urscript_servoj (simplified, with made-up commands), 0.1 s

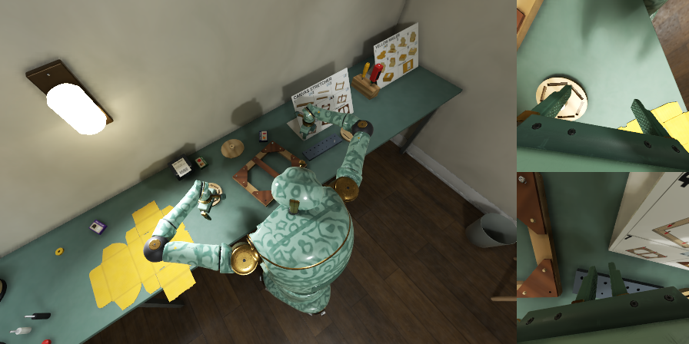R joints 121 62 -119 85 -108 88 -32, 559 -434 871, 7 -1 -100, 45 -89 4, 22. L joints 127 56 -117 121 -109 92 -104, 451 253 898, -1 -1 -100, -68 73 0, 108. Torso joints 221. Base. Camera -109 214 1999, 47 -21 -86, -54 -84 -9
right: servoj([2.1196, 1.0785, -2.0829, 1.4922, -1.8840, 1.5376, -0.5516])
right: rq_move(205)
left: servoj([2.2249, 0.9794, -2.0467, 2.1080, -1.9024, 1.6070, -1.8180])
left: rq_move(5)
set_torso([0.221])
set_base([0.000, 0.000, 0.0000])

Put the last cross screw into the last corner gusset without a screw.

right: servoj([2.1654, 1.1994, -2.1193, 1.5074, -1.9190, 1.5833, -0.7243])
left: servoj([2.2229, 0.9779, -2.0477, 2.1060, -1.9033, 1.6057, -1.8180])
set_base([0.000, 0.000, -0.0002])
